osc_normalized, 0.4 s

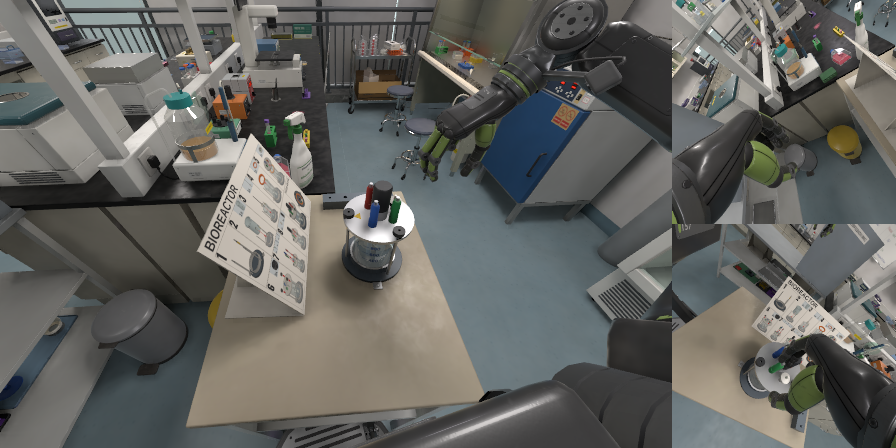R 413 -321 328, -2 -1 -100, 17 98 -1, 47, tips 15 16 124, 24 77 125, 6 78 125, -10 41 65, -21 39 59. L 424 386 425, 0 1 -100, -100 0 0, 32, tips 15 -23 124, 21 -71 125, 4 -70 125, -12 -71 121, -27 -72 109. Base. Head -15 46. Camera 100 -21 582, 67 -18 -72, -26 -97 0

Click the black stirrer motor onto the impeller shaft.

done
